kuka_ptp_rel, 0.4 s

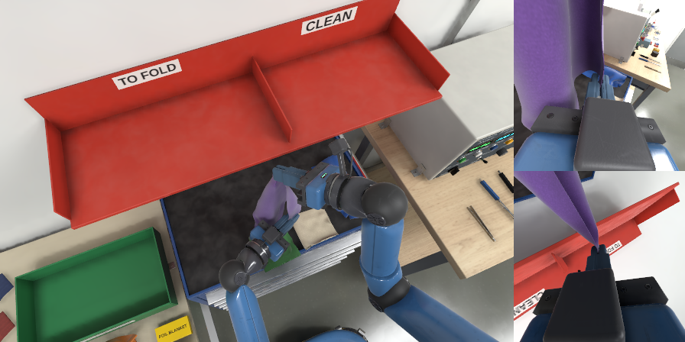R joints -15 42 117 20 -95 -164, 646 14 388, 73 54 -42, -41 84 37, 2. L joints -4 15 101 68 -69 -58, 604 -15 173, 41 -90 -16, -91 -42 -1, 6. Torso joints 740. Base. Camera 390 156 991, 42 -14 -90, -37 -93 -2

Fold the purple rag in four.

R: GRIP(0.0)
L: GRIP(3.6)
